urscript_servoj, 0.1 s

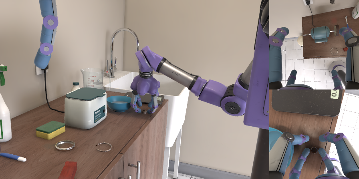R joints 15 25 98 136 135 -27, 568 -492 25, 11 -32 -94, -89 39 -24, 48, tips 0 -35 179, 35 0 179, 1 33 178, -33 -1 178. L joints 21 120 133 -105 83 -28, 471 416 425, 49 18 -85, 64 -74 21, 195, tips 0 110 179, 110 0 179, 0 -110 179, -110 0 179. Camera 95 673 442, 40 -88 -26, -90 -42 5
servoj([0.2635, 0.4410, 1.7160, 2.3801, 2.3523, -0.4776]) # right
rq_move(192) # right
set_thumb([0.000, -0.035, 0.179]) # right
set_index([0.035, 0.000, 0.179]) # right
set_middle([0.001, 0.033, 0.178]) # right
set_ring([-0.033, -0.001, 0.178]) # right
servoj([0.3727, 2.0972, 2.3186, -1.8371, 1.4572, -0.4944]) # left
rq_move(0) # left
set_thumb([0.000, 0.110, 0.179]) # left
set_index([0.110, 0.000, 0.179]) # left
set_middle([0.000, -0.110, 0.179]) # left
set_ring([-0.110, 0.000, 0.179]) # left

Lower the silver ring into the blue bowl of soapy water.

servoj([0.2584, 0.4391, 1.7098, 2.3883, 2.3349, -0.4648]) # right
rq_move(190) # right
set_thumb([0.000, -0.032, 0.179]) # right
set_index([0.032, 0.000, 0.179]) # right
set_middle([0.000, 0.033, 0.179]) # right
set_ring([-0.033, 0.000, 0.179]) # right
servoj([0.3690, 2.1063, 2.3180, -1.8287, 1.4467, -0.4909]) # left
